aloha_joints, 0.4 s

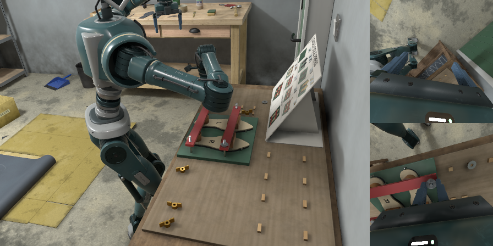R joints 69 47 -77 126 -102 95 -67, 346 -152 98, -1 2 -100, 60 80 1, 24. L joints 98 73 -70 119 -74 113 133, 347 322 286, 0 1 -100, 99 -12 -1, 110. Torso joints 428. Base. Camera -94 -1243 730, 25 81 -53, 94 -34 -8
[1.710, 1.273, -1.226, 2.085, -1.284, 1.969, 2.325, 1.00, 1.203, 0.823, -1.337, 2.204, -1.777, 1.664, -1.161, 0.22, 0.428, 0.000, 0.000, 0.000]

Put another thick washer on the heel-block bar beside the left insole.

[1.710, 1.273, -1.226, 2.085, -1.284, 1.969, 2.325, 1.00, 1.182, 0.823, -1.351, 2.197, -1.806, 1.647, -1.167, 0.13, 0.428, 0.000, 0.000, 0.000]
